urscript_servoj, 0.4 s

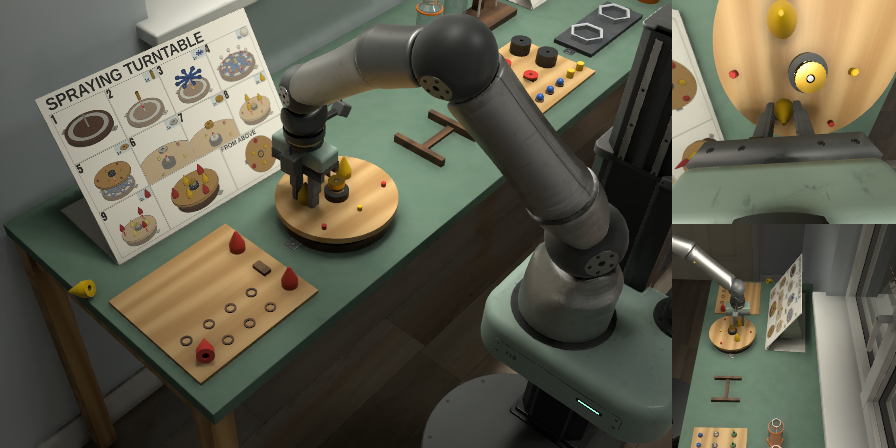R joints 36 32 -50 111 32 51 75, 162 -453 58, 0 0 -100, -5 100 0, 26. Torso joints 356. Camera 882 282 978, -53 -49 -69, -68 73 1
servoj([0.6279, 0.5659, -0.8645, 1.9453, 0.5588, 0.8818, 1.3028])
rq_move(196)
set_torso([0.356])

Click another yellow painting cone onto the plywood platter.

servoj([0.6317, 0.5686, -0.8638, 1.9374, 0.5564, 0.8959, 1.3042])
rq_move(168)
